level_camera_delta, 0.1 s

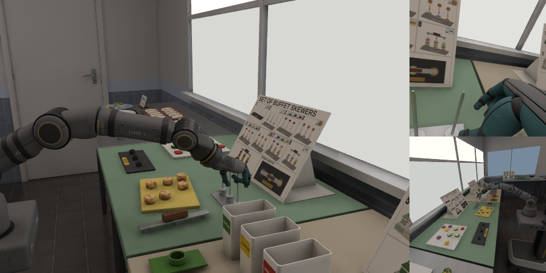R 83 377 930, 14 88 45, 96 -2 -26, 23, tips 12 14 105, 13 64 105, 5 37 62. Base. Camera 473, 0 25 97, 100 1 0

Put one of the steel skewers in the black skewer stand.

R503526504496492501502t500498500i500501500m500500499 B500500500
